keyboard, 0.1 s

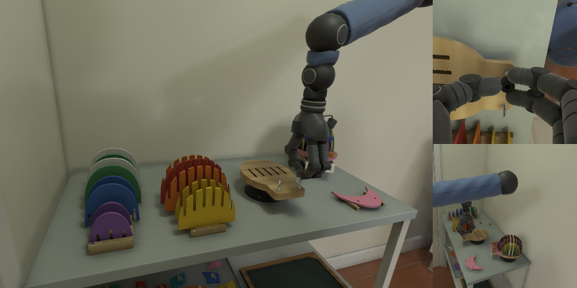R 250 298 661, 0 100 0, 32 0 -95, 5, tips 0 -15 158, 15 12 160, -15 12 160. Camera 1216, 2 32 95, 100 -5 0

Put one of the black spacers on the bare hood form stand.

> d1 f3 x5
